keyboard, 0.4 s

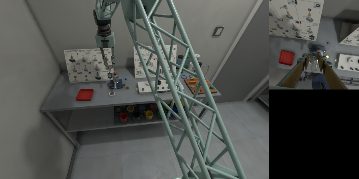R -200 514 825, 0 100 0, 99 0 10, 35. Camera 737, 0 69 72, 100 0 0

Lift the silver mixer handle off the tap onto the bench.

> a83 f36 w8 x35
